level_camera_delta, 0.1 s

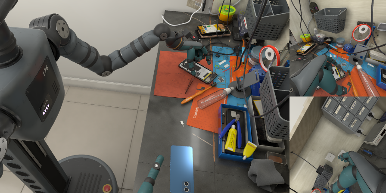R 74 509 190, 70 -7 71, 72 9 -69, 96, tips 15 -12 123, 21 106 124, 4 106 125, -13 107 122, -28 104 102. L 227 689 713, 40 80 -45, -75 0 -66, 53, tips 15 -1 125, 15 -94 126, 6 -44 74, -10 -40 66, -21 -39 60. Camera 1533, 0 78 63, 100 0 0

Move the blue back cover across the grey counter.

R485499468500500500500 L483488442504514503504t500503500i500498500m500500500r500500500l500500500
